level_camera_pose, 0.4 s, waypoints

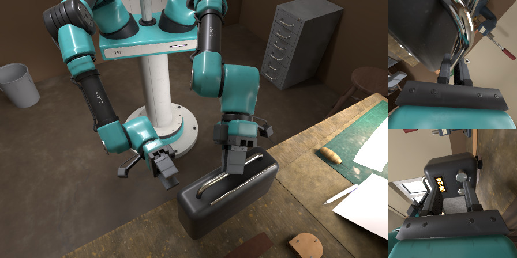R -52 605 354, 54 0 -84, -1 100 -1, 44. L 93 495 317, -8 61 -79, 38 -71 -59, 12. Camera 721, 1 75 66, 100 -1 0
R487651339554500416499600499044 L523624329492561421538429441012

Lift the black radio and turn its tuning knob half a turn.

R487651339555500416499600499044 L523632330492561421538429441000
